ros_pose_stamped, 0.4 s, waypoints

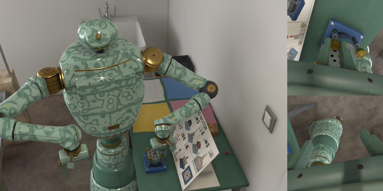R 354 -208 275, 0 1 -100, 1 -100 -1, 98. L 277 207 110, -1 -1 -100, 2 -100 1, 19. Base. Camera 1215 -180 1335, -74 23 -63, 32 95 -2
right_pose: {position: {x: 0.3540, y: -0.2083, z: 0.2747}, orientation: {x: -1.000, y: -0.006, z: 0.002, w: 0.004}}
right_gripper: {position: 0.0975}
left_pose: {position: {x: 0.2769, y: 0.2067, z: 0.1103}, orientation: {x: 1.000, y: 0.009, z: -0.004, w: 0.003}}
left_gripper: {position: 0.0189}
base: {forward: 0.0000, left: 0.0000, turn_left: 0.000}

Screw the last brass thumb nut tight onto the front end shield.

right_pose: {position: {x: 0.3541, y: -0.2082, z: 0.2747}, orientation: {x: -1.000, y: -0.006, z: 0.002, w: 0.004}}
left_pose: {position: {x: 0.2770, y: 0.2064, z: 0.1059}, orientation: {x: 1.000, y: 0.009, z: -0.003, w: 0.004}}
left_gripper: {position: 0.0133}
